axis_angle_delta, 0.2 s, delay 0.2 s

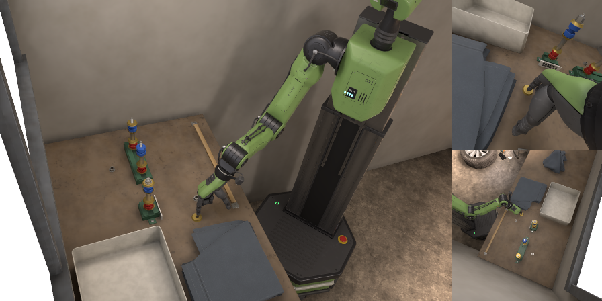R 535 -244 841, 1 30 -95, 65 -73 -23, 62, tips 15 -6 124, 15 99 126, 6 44 74, -10 40 66. Base. Camera 1356 154 2109, -62 -29 -73, -53 84 11

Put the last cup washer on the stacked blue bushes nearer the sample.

position: 0.1 -0.1 -1.2; gripper: 6.2; thumb: 0.0 0.0 0.0; index: 0.0 0.1 0.0; middle: 0.0 0.0 0.0; ring: 0.0 0.0 0.0
base: 0.0 0.0 0.0
